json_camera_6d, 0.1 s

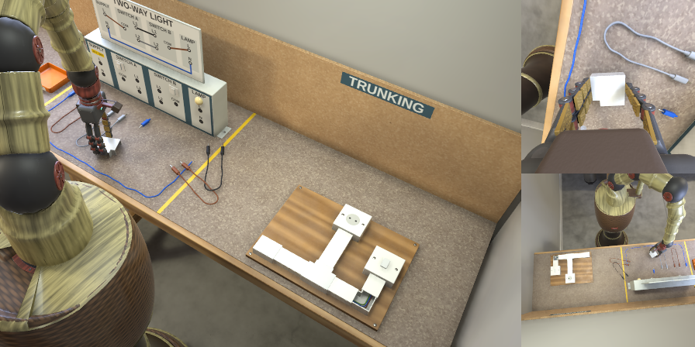R -510 -105 1563, -3 65 76, 17 -75 64, 64. Base. Camera 1176, 3 -65 -76
{"arm": {"position": [-0.510, -0.105, 1.563], "rotation": [-0.985, -0.151, 0.088, 0.171, -0.746, 0.643], "gripper": 0.064}, "base": [0.000, 0.000, 0.000]}

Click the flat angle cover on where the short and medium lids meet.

{"arm": {"position": [-0.499, -0.125, 1.530], "rotation": [-0.976, -0.187, 0.110, 0.214, -0.741, 0.637], "gripper": 0.055}, "base": [0.000, 0.000, 0.000]}
